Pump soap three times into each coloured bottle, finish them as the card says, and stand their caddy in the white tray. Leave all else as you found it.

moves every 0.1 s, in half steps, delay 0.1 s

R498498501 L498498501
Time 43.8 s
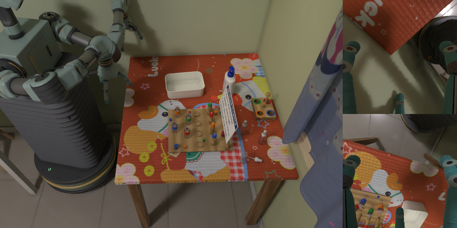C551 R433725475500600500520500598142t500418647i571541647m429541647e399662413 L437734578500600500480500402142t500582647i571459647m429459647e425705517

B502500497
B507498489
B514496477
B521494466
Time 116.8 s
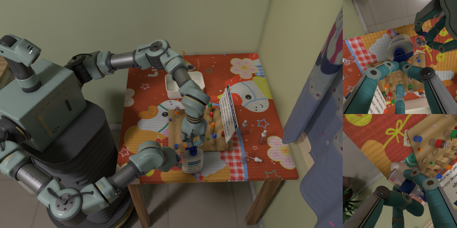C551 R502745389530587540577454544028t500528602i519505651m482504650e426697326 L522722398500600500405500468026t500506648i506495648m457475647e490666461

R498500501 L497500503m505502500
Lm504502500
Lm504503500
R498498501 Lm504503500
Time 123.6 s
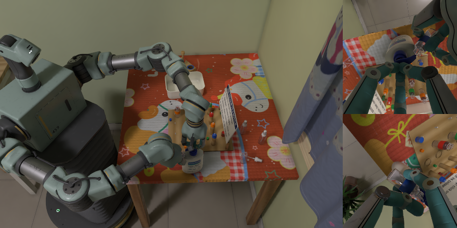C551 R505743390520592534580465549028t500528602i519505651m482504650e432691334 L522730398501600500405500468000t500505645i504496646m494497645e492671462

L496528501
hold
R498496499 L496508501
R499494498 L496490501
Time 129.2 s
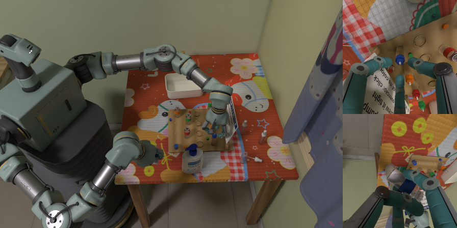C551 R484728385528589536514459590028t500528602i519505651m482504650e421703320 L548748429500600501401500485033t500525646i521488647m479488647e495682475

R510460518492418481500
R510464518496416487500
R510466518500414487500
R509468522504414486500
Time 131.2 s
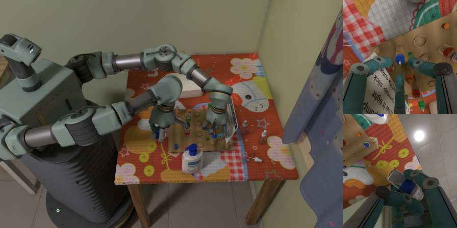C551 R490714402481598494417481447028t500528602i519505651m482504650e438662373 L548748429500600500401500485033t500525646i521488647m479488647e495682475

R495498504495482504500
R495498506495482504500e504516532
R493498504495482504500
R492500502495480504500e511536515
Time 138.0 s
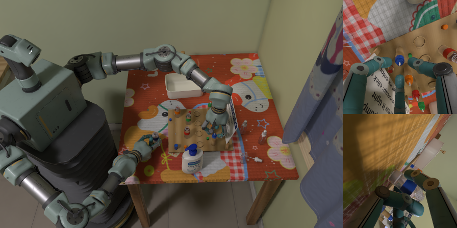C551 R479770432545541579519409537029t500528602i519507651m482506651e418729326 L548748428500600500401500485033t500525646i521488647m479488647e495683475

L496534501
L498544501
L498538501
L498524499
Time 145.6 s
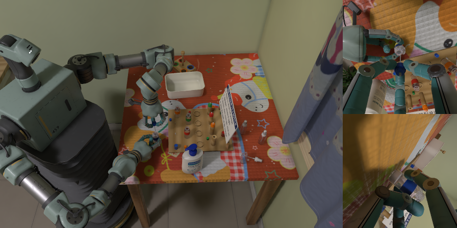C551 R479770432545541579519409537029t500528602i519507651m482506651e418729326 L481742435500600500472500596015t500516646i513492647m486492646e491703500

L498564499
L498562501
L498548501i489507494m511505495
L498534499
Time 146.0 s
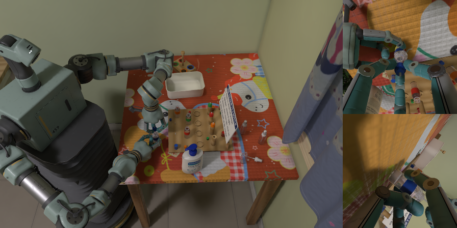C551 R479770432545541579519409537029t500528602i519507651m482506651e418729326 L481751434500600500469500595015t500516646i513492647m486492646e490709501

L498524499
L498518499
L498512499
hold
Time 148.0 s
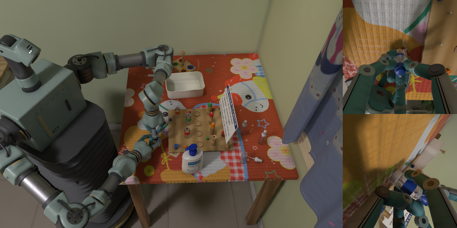C551 R479770432545541579519409537029t500528602i519507651m482506651e419729326 L481758435500600500588500547015t500516646i513493647m486493647e490703504

L498500501500612500500
L498500501502612499500
L498500501502612499500
L498500499502612499500
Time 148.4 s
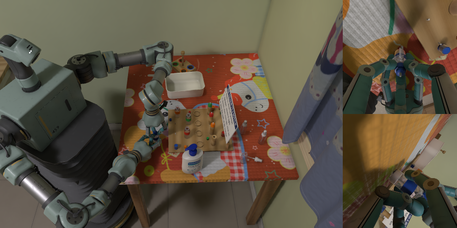C551 R479770432546541579519409537029t500528602i519508651m482507651e418729326 L481758435500600499599500484015t500516646i513493646m485493646e490698504

L499500498500612500500
L500498500500612500500
L500500500500612500500
L498500501499612498500
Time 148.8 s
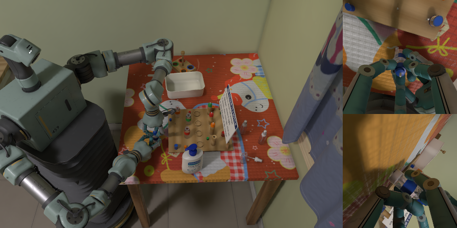C551 R479770432545541579519409537029t500528602i519507651m482506651e418729326 L481758435500600500562500421015t500516646i513493646m485493647e490693504

L498498499499612498500
L498498499500614500500
L499500498502614499500
L499500498502612499500
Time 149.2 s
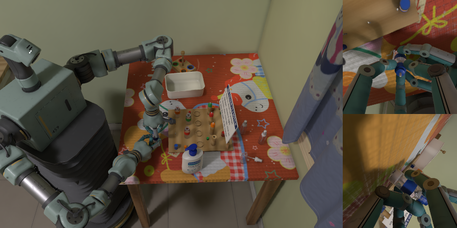C551 R479770432545541579519409537029t500528602i519507651m482506651e419729326 L481758435500600500501500400015t500516646i513493646m485493647e491690503

L498498499500612500500
L498498499500612500500
L498500499500612500500
L498500499500612500500
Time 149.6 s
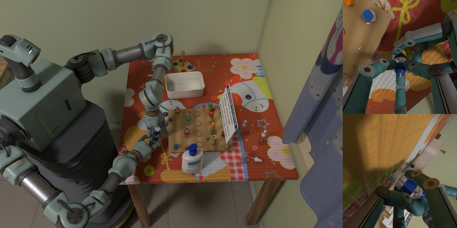C551 R479770432545541579519409537029t500528602i519508651m482506651e419729326 L481758434500600500446500416015t500516646i513493646m485493647e491687503

L498500499500612500500
L498498499500612500500t500492497i489506494m512505494
L498498499500612500500
L498500499500612500500
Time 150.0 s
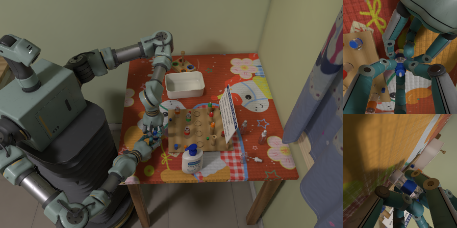C551 R479770432545541579519409537029t500528602i519507651m482506651e419729326 L481758434500600500403500474015t500516646i513493646m485493646e490683502

L498500499499612498500
L498500499499614498500
L498500501502614499500
L498498501502594499500
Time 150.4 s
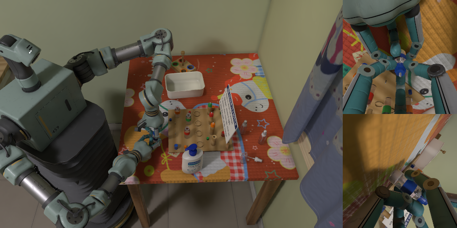C551 R479770432545541579519409537029t500528602i519507651m482506651e419729326 L481758434501600499408501539015t500516646i513493646m485493646e490680501

L498498501502558499500
hold
hold
hold
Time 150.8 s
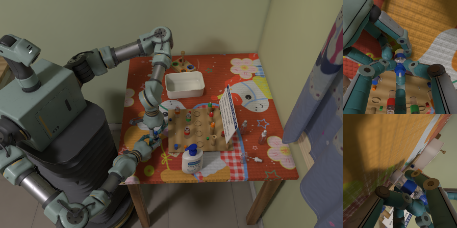C551 R479770432546541579519409537029t500528602i519508651m482507651e418729326 L481758434501600500426500567015t500516646i512492646m485493646e490678501

hold
Lt500492496i490508494
Lt500495498i495505497m507503497
Lt500499500i499500500m501500500
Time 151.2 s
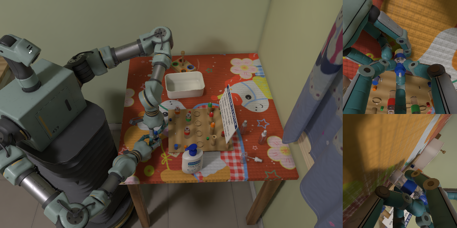C551 R479770432546541579518409537029t500528602i519508651m482507651e418729326 L481758434501600500426500567015t500516646i512492646m485493646e490678501

L498496499t500502500i501499500m499499500
L498490501t500503500i502499500m498499500
L498484501500480500500t500504500i503498500m497498500
L498476501498438501500i503499500
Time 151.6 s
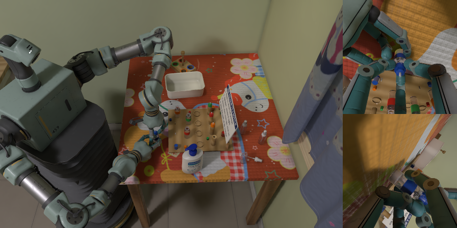C551 R479770432546541579518409537029t500528602i519508651m482507651e418729326 L481758434500600500426500567019t500518646i514490647m484492647e490678501

L498476501498396501500t500502500m498499500
L498484501500372500500i503499500m499499500
L498492501501364502500t500501500m500499500
L498496499500362500500i502500500
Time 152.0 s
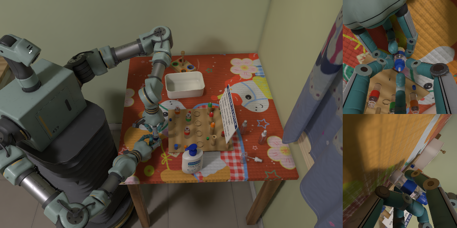C551 R479770432545541579519409537029t500528602i519507651m482506651e418729326 L481754435500600499403500525024t500520646i516489647m481491647e490679502

L498498499500362500500m500499500
L498498499500362500500
L498498499500362500500
L500498500500362500500e501518498
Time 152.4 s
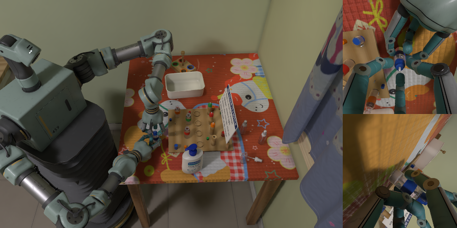C551 R479770432545541579519409537029t500528602i519507651m482507651e418729326 L481754434500600500421500439026t500521647i518489647m481490647e490685503

L498498501500362500500
L498498501500362500500
L496498499500360500500
L498496499500360500500
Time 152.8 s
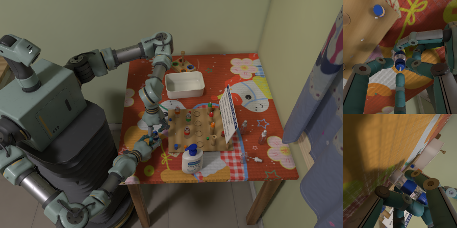C551 R479770432545541579519409537029t500528602i519507651m482506651e419729326 L481754435500600500479500402026t500521647i518489647m481490647e490687504

L498496499500362500500
L498498499500362500500
L498498499500362500500
L498498499500362500500
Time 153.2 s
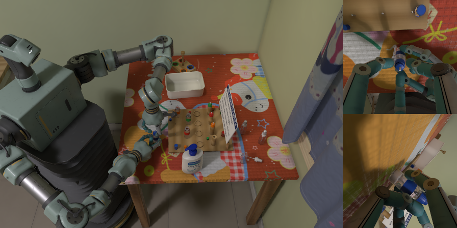C551 R479770432545541579519409537029t500528602i519507651m482507651e419729326 L481754434500600499565499424026t500521647i518489647m481490647e490693504

L498498499500362500500
L498498501501362502500
L498498499501362502500
L498498499500362500500
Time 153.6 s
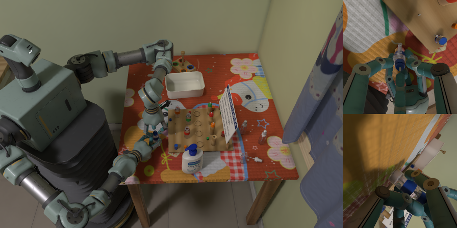C551 R479770432545541579519409537029t500528602i519507651m482506651e419729326 L481754434500600499599500484026t500521647i518489647m481490647e490697504

L498498499502362499500
L498496499502362499500
L498502501500360500500
L498514501500360500500
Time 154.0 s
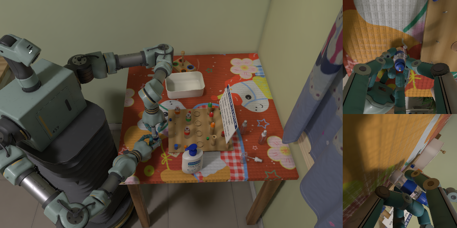C551 R479770432545541579519409537029t500528602i519507651m482506651e419729326 L481754434500600500580500561026t500521647i518489647m481490647e490703503

L496520501500382500500
L498514499500424500500
L498506499
hold
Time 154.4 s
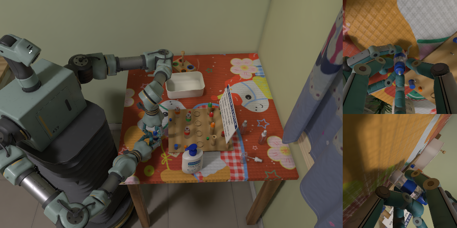C551 R479770432545541579519409537029t500528602i519507651m482507651e419729326 L481757435500600500522500598026t500521647i518489647m481490647e489709503

hold
hold
hold
L498496501t500497500i497502500m504502500
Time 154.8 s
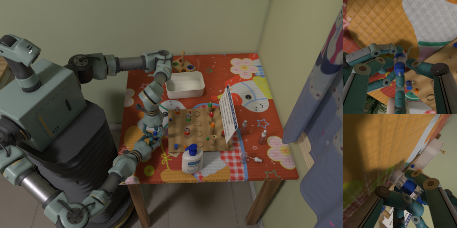C551 R479770432545541579519409537029t500528602i519507651m482506651e419729326 L481757434500600500517500598026t500521647i518489647m481490647e489710503

L498494501t500495500i495503500m505502500
Lt500495500m506503500
Lt500495500i495503500m506503500
Lt500495500i499501499m502501499
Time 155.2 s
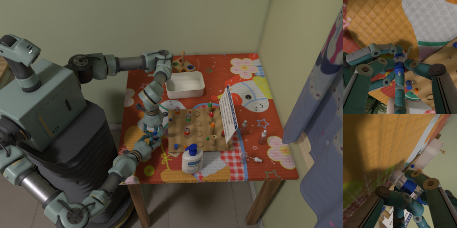C551 R479770432545541579519409537029t500528602i519507651m482507651e419729326 L481757435500600500518500598018t500517647i515491647m485492648e489710503

L498498499500506500500t500496498i494503497m506503497
L498498499500542500500t500492495i487508492m513507492
L498498499500582500500t500487492i481511488m519511488
L498496501500612500500t500486493m520511488
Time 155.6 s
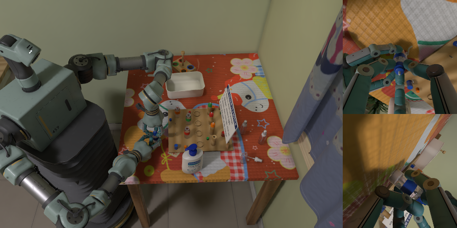C551 R479770432545541579519409537029t500528602i519507651m482506651e418729326 L481757435500600500530500595015t500515646i513492646m486493647e490708503

L498496501500624500500i482511489m520509488
L498496501500628500500
L498496499500628500500i483512489
L498496499499628498500t500487493m519509489
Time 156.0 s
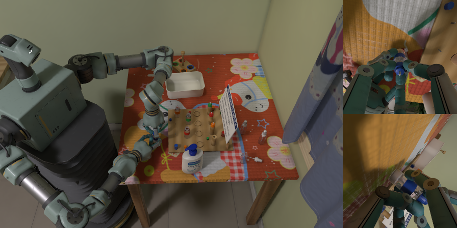C551 R479770432545541579519409537029t500528602i519508651m482507651e418729326 L481757435500600500580500560014t500515646i512491646m486493646e490704504

L498496499499628498500
L498496501500630500500e502466501
L498496501500630500500i484513490m519508489
L498496499500628500500
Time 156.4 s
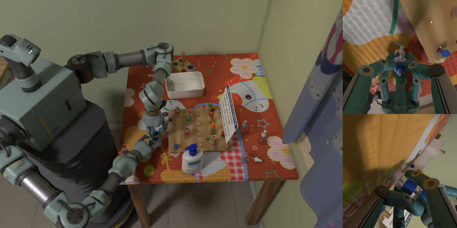C551 R479770432545541579519409537029t500528602i519508651m482507651e418729326 L481757435500600500598500480014t500515646i512491646m487494646e490698504

L498496499500628500500
L498496499500628500500
L498496501500630500500
L498496501499630498500
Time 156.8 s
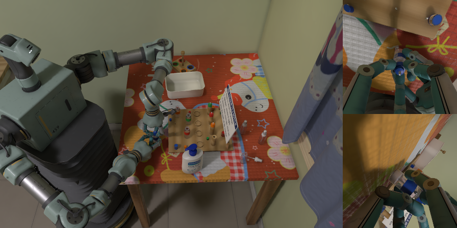C551 R479770432545541579519409537029t500528602i519508651m482507651e418729326 L481758435499600500558500419014t500515646i513492646m487493646e491693504

L498498501499630498500
L498500499500628500500
L498502499500628500500
L498504501500628500500
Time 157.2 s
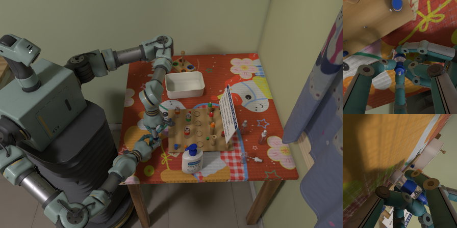C551 R479770432545541579519409537029t500528602i519508651m482506651e418729326 L481758435500600500486500401014t500515646i513492646m487493646e491689503

L498506501500626500500e500476494
L498508501500616500500
L498508501500602500500
L498506501500588500500i484513489m521505489
